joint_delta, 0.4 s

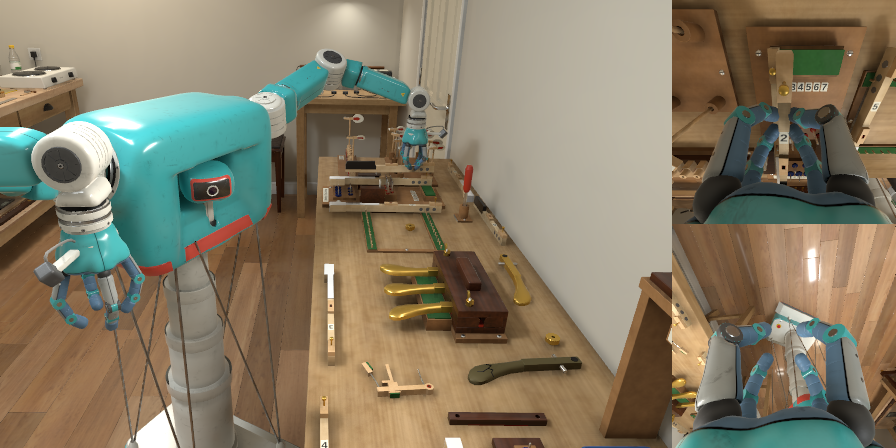R joints 94 112 -81 126 -68 91 54, 304 -438 1069, -1 0 -100, -94 35 1, 42, tips 0 -27 123, 27 0 123, 0 28 123, -27 0 123. L joints 82 111 -108 76 -65 71 -41, 289 728 955, 0 1 -100, 97 -25 0, 15, tips 0 14 121, 14 0 121, 0 -14 121, -14 0 121. Torso joints 434. Base. Camera 845 -792 1460, -44 80 -41, 87 49 2

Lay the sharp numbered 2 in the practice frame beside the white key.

R500500500500500500500501t500500499i501500500m500500500r499500500 L491491495501502488504485t500483490i473500479m500526481r528500479 B500500500
